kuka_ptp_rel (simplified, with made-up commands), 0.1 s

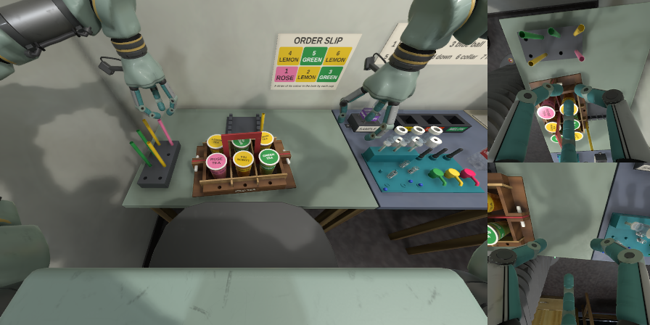R joints 125 56 -112 107 -106 112 -55, 445 -319 215, 0 0 -100, -41 -91 0, 77, tips 0 -47 147, 40 23 147, -40 23 147. L joints 108 43 -92 97 -118 122 37, 501 239 215, 1 -1 -100, 91 41 0, 22, tips 0 19 146, 16 -10 146, -16 -9 146. Torso joints 246. Base. Head 0 54. Camera 99 0 512, 58 0 -81, 0 -100 0

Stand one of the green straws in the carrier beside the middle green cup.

R: GRIP(76.9)
L: PTP_REL {A1 0.25, A2 3.07, A3 -0.41, A4 0.55, A5 -0.31, A6 -0.15, A7 -0.97}
L: GRIP(22.2)
